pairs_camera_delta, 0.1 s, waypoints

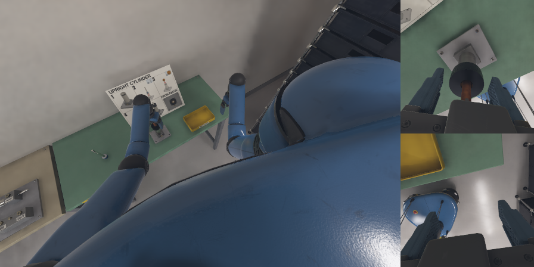R 179 -156 881, 0 44 90, 86 -46 22, 94. L -279 -49 869, 0 45 90, 99 14 -7, 72. Base. Camera 1750, 0 -44 -90

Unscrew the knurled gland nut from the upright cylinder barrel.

R: position x=+0 y=+0 z=+0 | L: position x=+0 y=+3 z=+5 rotation rx=+0.2 ry=-0.3 rz=-0.5 | base forward=+0 left=+0 turn_left=+0.0
